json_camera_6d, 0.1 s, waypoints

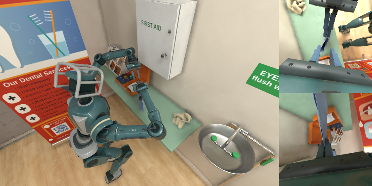R -6 -64 1057, -11 -17 98, -97 25 -7, 2. L -26 -133 1072, 21 89 40, -97 23 0, 30. Base. Camera 935, -4 -73 -69
{"right": {"position": [-0.006, -0.064, 1.057], "rotation": [0.232, 0.954, 0.191, -0.966, 0.249, -0.067], "gripper": 0.002}, "left": {"position": [-0.026, -0.133, 1.072], "rotation": [0.090, 0.387, -0.918, -0.974, 0.226, 0.000], "gripper": 0.030}, "base": [0.000, 0.000, 0.000]}

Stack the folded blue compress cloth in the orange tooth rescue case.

{"right": {"position": [-0.007, -0.065, 1.057], "rotation": [0.221, 0.956, 0.191, -0.968, 0.238, -0.072], "gripper": 0.000}, "left": {"position": [-0.023, -0.118, 1.075], "rotation": [0.090, 0.396, -0.914, -0.974, 0.226, 0.002], "gripper": 0.030}, "base": [0.000, 0.000, 0.000]}
